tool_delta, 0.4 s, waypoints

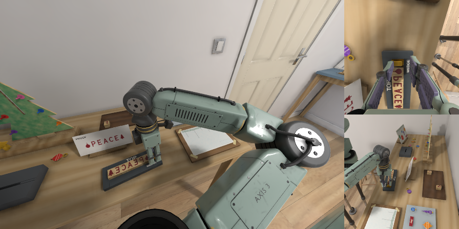R -75 394 249, 1 100 0, 45 -1 -89, 37. Base. Camera 447, 0 63 78, 100 0 0

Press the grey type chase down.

R500491516500500500500 B500500500
